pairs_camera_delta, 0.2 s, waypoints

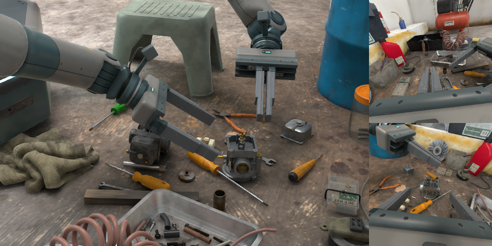R 51 25 963, 84 48 27, -1 50 -87, 128. L 158 -18 928, -13 78 -61, -99 -7 11, 5. Camera 590, 1 -87 -50

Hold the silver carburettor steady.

R: position x=+0 y=+0 z=+0 | L: position x=+0 y=+0 z=+0 grip=-5
